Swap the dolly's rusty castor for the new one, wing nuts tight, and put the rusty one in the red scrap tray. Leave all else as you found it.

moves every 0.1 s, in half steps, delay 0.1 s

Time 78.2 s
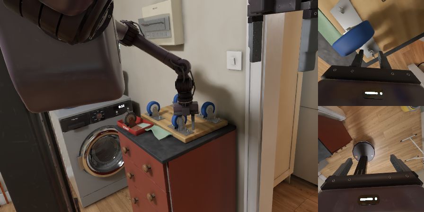C519 R549522348500600500522500403110e518448280 L521618492500600500599500490042e464503505

L499498496500500500463
hold
hold
hold
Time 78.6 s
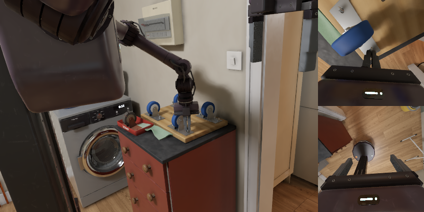C519 R550522348500600500523500403110e518448280 L522618492500600500599500490004e464503505

L496498499502506500500e510496498
L498498498502540500500e512494498
L497498496500578500500
L497498496500594500500
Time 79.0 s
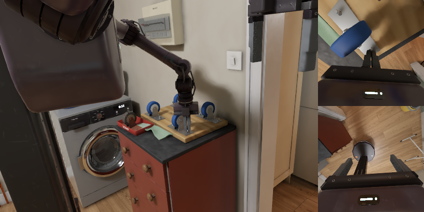C519 R550522348500600500522500403110e518448280 L522618492500600500597500477003e465502505

L497498496500596500500
L495498497500596500500e518490497
L496498499500596500500
L496498499500596500500
